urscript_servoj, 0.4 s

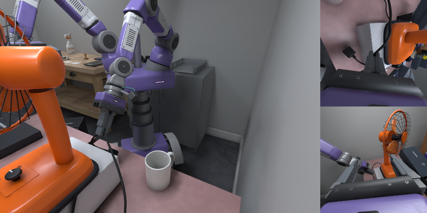R joints 64 12 6 122 78 79 27, 391 -365 380, 82 56 -7, 57 -82 5, 94. L joints -47 68 -18 88 139 2 110, 530 -216 151, 49 -40 -77, 34 -73 60, 5. Torso joints 219. Camera 1000 -153 463, -86 25 -45, 28 96 -1
servoj([1.1146, 0.2117, 0.0999, 2.1295, 1.3687, 1.3727, 0.4734]) # right
rq_move(0) # right
servoj([-0.8134, 1.1833, -0.3140, 1.5384, 2.4254, 0.0399, 1.9241]) # left
rq_move(241) # left
set_torso([0.219])

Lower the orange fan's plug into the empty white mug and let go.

servoj([1.1137, 0.2111, 0.1004, 2.1304, 1.3695, 1.3708, 0.4732]) # right
servoj([-0.6710, 0.9595, -0.1386, 1.6112, 2.3030, -0.1628, 1.7740]) # left
rq_move(252) # left
